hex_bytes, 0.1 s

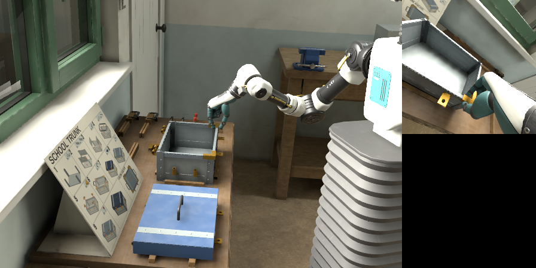R 87 630 1617, 0 100 1, -99 0 13, 6, tips 15 32 124, 16 59 126, 7 45 63, -10 43 56, -22 42 51. Base. Camera 765, 2 38 92, 100 -4 0

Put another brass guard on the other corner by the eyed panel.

8037FF7F5800800800D3D7FF7DA8017F98247FB8007F38278017EB8148027E681B800800800
